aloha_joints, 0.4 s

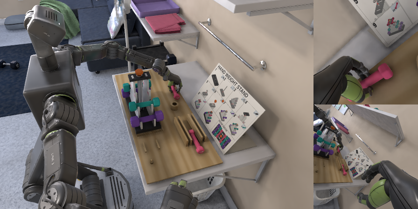R joints 132 93 -102 49 137 -106 -75, 325 -604 360, 30 36 -88, 55 69 47, 33, tips 15 23 124, 24 71 126, 6 71 126, -10 40 66, -21 39 60. L joints 71 36 -88 66 57 -44 39, 651 234 33, 0 0 -100, -100 8 0, 21, tips 15 -28 124, 24 -64 126, 6 -64 125, -10 -40 66, -21 -39 60. Torso joints 453. Base. Camera 194 -867 953, 22 72 -66, 96 -30 -1
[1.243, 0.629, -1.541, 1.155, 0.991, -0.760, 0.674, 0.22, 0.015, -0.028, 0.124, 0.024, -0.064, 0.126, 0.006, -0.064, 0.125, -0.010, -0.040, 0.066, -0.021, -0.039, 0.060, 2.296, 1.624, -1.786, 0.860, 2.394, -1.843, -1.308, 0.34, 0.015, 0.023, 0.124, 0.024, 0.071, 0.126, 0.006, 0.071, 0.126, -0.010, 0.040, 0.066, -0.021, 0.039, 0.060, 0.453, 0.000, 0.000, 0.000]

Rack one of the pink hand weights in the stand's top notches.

[1.287, 0.653, -1.525, 1.210, 1.012, -0.834, 0.674, 0.02, 0.020, -0.070, 0.104, 0.021, -0.044, 0.117, 0.005, -0.045, 0.115, -0.010, -0.040, 0.061, -0.020, -0.040, 0.056, 2.297, 1.625, -1.785, 0.860, 2.393, -1.845, -1.308, 0.34, 0.014, 0.023, 0.124, 0.024, 0.072, 0.126, 0.006, 0.071, 0.126, -0.010, 0.040, 0.066, -0.021, 0.039, 0.059, 0.454, 0.000, 0.000, 0.000]
